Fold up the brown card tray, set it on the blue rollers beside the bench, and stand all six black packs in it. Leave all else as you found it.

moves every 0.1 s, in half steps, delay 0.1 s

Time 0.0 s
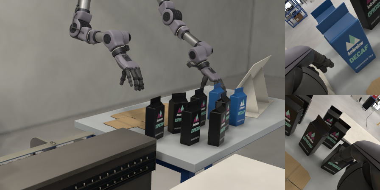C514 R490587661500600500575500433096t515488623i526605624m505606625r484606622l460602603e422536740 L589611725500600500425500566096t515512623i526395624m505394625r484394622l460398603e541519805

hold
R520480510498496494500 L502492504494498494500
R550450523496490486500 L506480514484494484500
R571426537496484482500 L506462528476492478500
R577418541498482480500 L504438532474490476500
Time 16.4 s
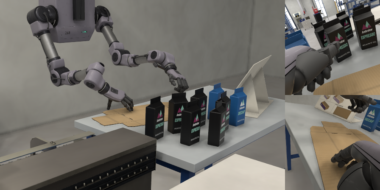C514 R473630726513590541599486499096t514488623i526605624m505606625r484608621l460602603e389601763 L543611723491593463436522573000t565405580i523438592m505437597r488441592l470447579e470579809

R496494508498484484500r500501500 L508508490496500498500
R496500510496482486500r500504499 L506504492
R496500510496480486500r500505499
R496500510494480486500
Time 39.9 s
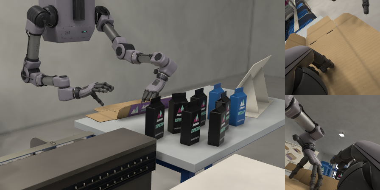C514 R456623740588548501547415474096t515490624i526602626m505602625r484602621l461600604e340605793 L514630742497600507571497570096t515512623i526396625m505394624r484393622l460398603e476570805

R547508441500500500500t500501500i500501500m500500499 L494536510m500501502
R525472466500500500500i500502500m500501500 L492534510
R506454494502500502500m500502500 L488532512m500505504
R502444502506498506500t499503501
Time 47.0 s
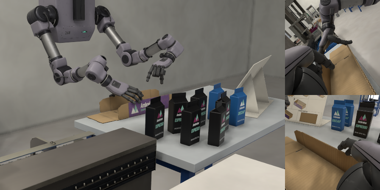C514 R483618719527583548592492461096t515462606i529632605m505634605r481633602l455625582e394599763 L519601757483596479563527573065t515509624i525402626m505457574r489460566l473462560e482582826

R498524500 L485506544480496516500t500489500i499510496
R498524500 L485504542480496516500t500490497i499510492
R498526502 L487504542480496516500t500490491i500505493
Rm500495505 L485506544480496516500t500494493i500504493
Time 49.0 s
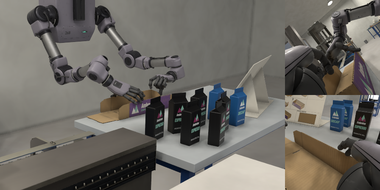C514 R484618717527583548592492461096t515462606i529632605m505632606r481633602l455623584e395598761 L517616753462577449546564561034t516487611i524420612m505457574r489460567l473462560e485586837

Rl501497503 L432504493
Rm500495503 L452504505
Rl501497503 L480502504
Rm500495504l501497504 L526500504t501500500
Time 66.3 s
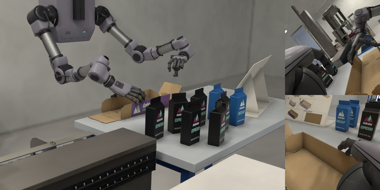C514 R485618717524583550594493468096t515462606i529632605m505634605r481633602l455625581e397596758 L545595773479583449533555577033t515486611i524420612m505457574r489460567l473462560e496580853

L549512553504492498500
L518506524502496498500
hold
hold
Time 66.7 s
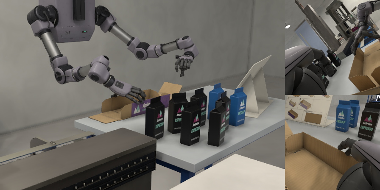C514 R485618717523583551594493468096t515462606i529632605m505634605r481633602l455625581e397596758 L554596782482585450530553579033t515486611i524420612m505457574r489460567l473462560e500575858

hold
Rm500490506l501499502 Lt500501502i500498503m500500502
Rt493503502 Lt500507508i501491510m500497518r500502509l500501503
Lt500516512i501482512m500477541r500493535l501503520
Lt500521509i502480508m500455544r498466552l497482543
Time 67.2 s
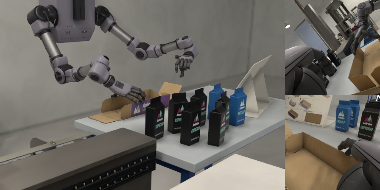C514 R485618717523583550595493468096t515462606i529632605m505634605r481633602l455625581e397596758 L554596782482585450530553579041t515491617i524413620m505456587r489462573l473463562e500576859

Lt500518504i501489503m500447531r495439543l489446542
Rt493503501 Li500496500m500459510r496448519l488439521
Li500498499m500478500l492460501
Lm500491499r499486498l496482494
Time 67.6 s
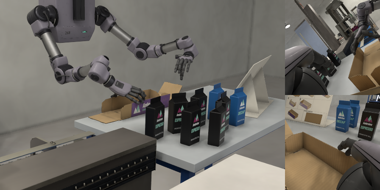C514 R485618717523583550595493468096t515462606i529632605m505633605r481633602l455625581e397596758 L554596782482585450530553579096t515511623i526397625m505399626r485404624l463410608e500576859

Ll498492496
Lm500499500
Lt500496501i500498499m500501500r500499499l500502501
R492528510506502506500 L498508510t500490502i500501500m500504500r500504500l501504502
R494528512506506506500 L496518522502500500500t500488501i500504499m500507500r501507500l501506503
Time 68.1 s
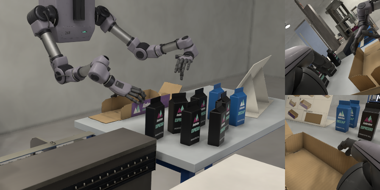C514 R485618717523583550595493468096t515462606i529632605m505633605r481633602l455625581e397596758 L554596782482585450530553579096t515512623i525399626m505394625r484394622l461401605e500576859

R496528514506508506500 L494526532504498500500t500487501i499506499m500510500r501509500l502507503
R496528516506510506500 L495526534t500489500i500506499m500511500r501510500l502509503
R494528516506508506500t496504502 L494526532t500489500i499506499m500511500r501511500l502510502
L494528532502500498500t500489500i499508500m500511500r501511500l502510500
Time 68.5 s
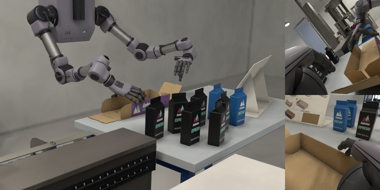C514 R486618718525583549593493465096t513462606i529632605m505632606r481633602l455625581e397597761 L553600786483586451529552580078t515497625i525407626m505403625r485403622l463409608e499577863

Rt499503502m500493505 L494530530502498498500t500489500i499510500m500511500r501511500l502509499
L494532526502498500500t500490500i499510500m500511500r501510500l502509500
Rt500503502m500494504 L494538520502498500500t500491500i499510500m500511500r501510500l502509500
Rt500503502 L494540512500498500500t500491500i499510500m500510500r501511500l502510500
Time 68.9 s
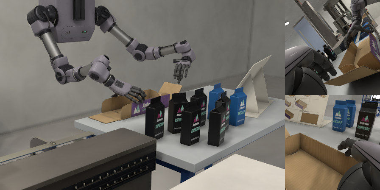C514 R486618718526583549593493463096t512462606i529632605m505632606r481633602l455625581e397597761 L553606792484586452529551581052t515484625i524417626m505417625r486417622l466422609e497579868

Rt501503502 L492542502498496502500t500491500i499511500m500510500r501511500l501504500
L490542494496498502500t500497500i499511500m500511500r501511500l501504500
Rt501503502m500495504 L484534484494500502500t500496500i499506500m500505500r500505500l501504500
R494528512 L478522474490504504500t500499500i500502500m500501500r500504500
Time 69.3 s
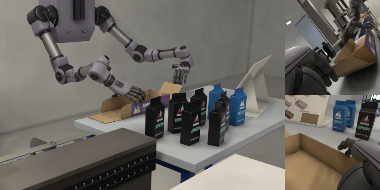C514 R486618718526583549593492464096t514462606i529632605m505632606r481633602l455625581e397597761 L551615792484585450527552581026t515473625i522432626m505432626r487432622l468432609e495581868

L472512468488506504500t501489497i500505498m500502499
Rt500503502m500495503 L469504464488508504500t500498500i500502500m500503500
L470498466488508504500t500495498i500504499m500502499
L472494468490510504500t500491497i500506499m500503499
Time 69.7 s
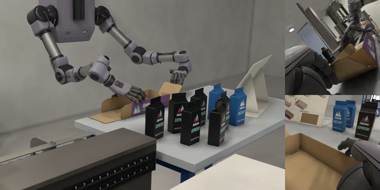C514 R486618718526583548593492463096t515462606i529632605m505633606r481633602l455625581e397597761 L546618785480581444528559576015t516466623i522437625m505436625r488436622l468436609e493583863

L472492468490512504500t499503500i500499500m500500501
L470486466490512504500m500499501
Rm500496503 L470486466492510504500t500507502
L467488464494510504500
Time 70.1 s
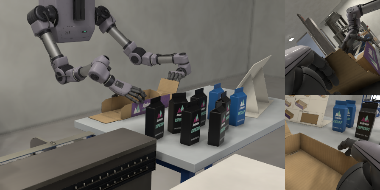C514 R486618718526583548593492463096t516462606i529632605m505633605r481633602l455626581e397597761 L540615777473575440532566568015t515467623i522438625m505437626r488436622l468436609e493583858

L469492464496510504500t500501501
Rm500496504 L467492464498510502500
L468494466498508500500
L468494466498508500500
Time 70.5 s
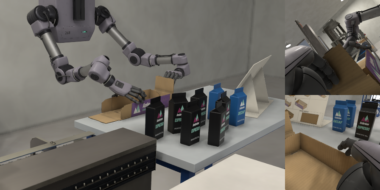C514 R486618718526583548593492463096t516462606i529632605m505633605r481633602l455626581e397597761 L534613770468573440535569564018t515470624i522437625m505437625r488436622l468436609e491584851

Rl501498503 L468498466502512496500
Rl501498503 L468504466506516488500i500499501
L472508472510516480500
L478508482514510474500i500498501
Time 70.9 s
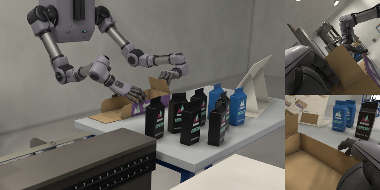C514 R486618718526584548593492463096t516462606i529632605m505634605r481633602l455626581e397597761 L527612761465575443543567561018t515470625i522438625m505436625r488436622l468436609e489584844

L482514488518506470500
Rt498504503 L484518492520504470500i500494502
L488522494518502468500i501493502
Rl501497504 L490528496513500466500
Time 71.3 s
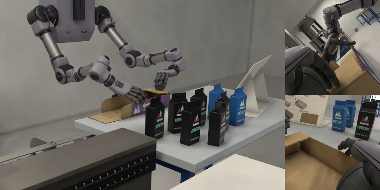C514 R486618718526583548593492463096t516462606i529632605m505634605r481633602l455626581e397597761 L525613758478586454559550564017t515470625i522439625m505436625r488436622l468436609e485586839

L492534498511500466500i500497501
L494536500511498464500i500500501m500501500
L500542498516498474500i500502500
L504548496522496488500i500504499m500503500
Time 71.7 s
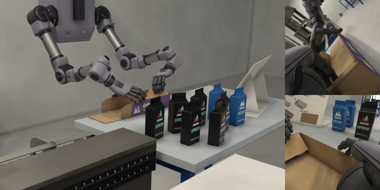C514 R486618718526583549593492463096t516462606i529632605m505634605r481633602l455625582e397597761 L525617757497592460568532567022t515470625i522432627m505434626r488436622l468436609e478590835

Rt497504503m500494504 L508550496524496498500i500505498
Rl501497504 L508550494524496502500i500504498m500503499
L506532498518496500500i500503499m500503499
Rt497504502l501497504 L502508502t500499500m500503499r500502499l500501500
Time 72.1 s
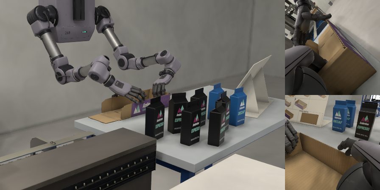C514 R486618718526583548593492463096t516462607i529632605m505633605r481633602l455625582e397597761 L526628755504597475568515572019t515470625i522436625m505436626r488436622l468436609e477587828

L500498508t500495500i500499500m500501500r500505499l501504500
L502498508t500494500i500499500r501506500l501505500
L502498508500500498500t500494500r500501500l501503500
L502498508498500498500t500497499r500502499l500501500
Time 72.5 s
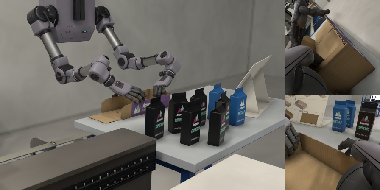C514 R486618718526583549593492463096t516462606i529632605m505633605r481633602l455625582e397597761 L526628755505598479567512573015t515467625i522436625m505437626r488438622l469438610e477587826

Rt496504502 L502498508t502484494i499508498m500505498r500505498l500503499
L502498508498500498500t504471486i499515495m500509496l501504499
L502496508t505465482i499518493m500512495r501507497l501505499
Rl501498503 L500496506t504469483m500508496r501507498l500505499
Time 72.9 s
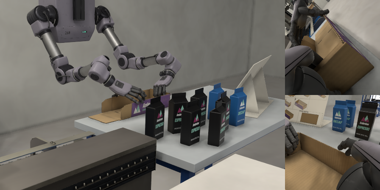C514 R486618718526583549593492463096t515462606i529632605m505633605r481633602l455625582e397597761 L527628756507597478568512573005t515460623i522441624m505440624r488439622l469438610e477587827

Rl501498503 L500496506498498498500i499515494m500509496l500505499
Rl501498503 Ll500505499
Rl501498502 Lt505470484l500505499
Rm500495503 Lr501508497l500505499
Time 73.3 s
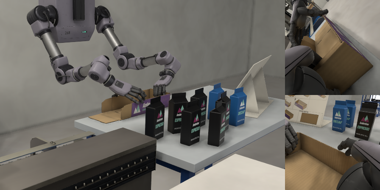C514 R486618718526583549593492463096t515462606i529632605m505633605r481633602l455625582e397597761 L527628756508597477568512572004t515459623i522441624m505440624r488439622l469438610e476588828

hold
R496528512506506506500m500495504l501498503 L500498504490500494500
R500526512506512506500t497504502l501499502 L500500506478500484500
R502526514506516506500 L498502508468500478500
R504528516506516506500l501498504 L498504508466502477500
